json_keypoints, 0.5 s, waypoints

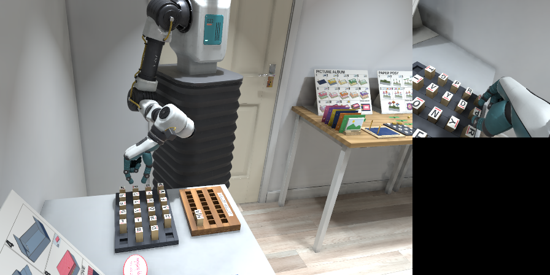R 279 -411 61, 14 -9 -99, -34 -94 4, 12, tips 15 28 125, 15 65 125, 6 44 74, -10 40 66, -21 39 60. Base. Camera 1031 -716 578, -73 55 -41, 57 82 7
{"arm": {"points": [262.5, -400.3, 179.2, 284.8, -396.6, 60.4, 274.1, -426.2, 61.6], "thumb": [14.8, 27.8, 124.6], "index": [15.0, 65.2, 125.2], "middle": [6.3, 43.5, 74.1], "ring": [-9.9, 40.4, 66.5], "little": [-21.4, 39.3, 59.8]}, "base": [0.0, 0.0, 0.000]}

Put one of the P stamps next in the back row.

{"arm": {"points": [253.5, -404.2, 171.9, 276.8, -401.0, 53.1, 266.0, -430.7, 54.4], "thumb": [14.3, 27.7, 123.9], "index": [14.8, 65.5, 125.2], "middle": [6.3, 43.5, 74.2], "ring": [-9.9, 40.4, 66.6], "little": [-21.2, 39.3, 59.9]}, "base": [-0.1, 0.0, 0.000]}
